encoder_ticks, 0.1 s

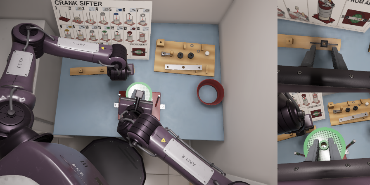R joints 79 13 -97 116 -56 -51 -43, 407 135 255, 54 45 -71, 63 -78 -1, 20. L joints 54 54 -82 100 -71 -48 1, 457 312 80, 26 31 -91, 77 -64 0, 36. Torso joints 907. Base. Camera 272 -22 1109, 16 18 -97, 75 -66 0
2951,2200,947,3370,1408,1464,1557,20,2657,2663,1114,3185,1239,1499,2060,36,907,0,0,2048

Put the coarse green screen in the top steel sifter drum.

2940,2207,903,3357,1490,1450,1501,0,2657,2663,1115,3185,1239,1499,2059,36,907,0,0,2048
